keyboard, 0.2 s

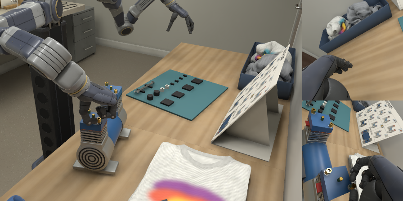R -115 448 674, 0 100 0, 81 0 59, 4, tips 13 33 106, 24 60 108, 7 43 70, -10 40 64, -22 40 57. L 170 451 1583, 0 100 0, -99 0 15, 96, tips 15 12 123, 21 -106 124, 4 -106 125, -13 -107 122, -28 -104 102. Base. Camera 1425, 2 49 87, 100 -5 0

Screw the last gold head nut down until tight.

R> x4 thumb -1 3 0 index 0 -2 0
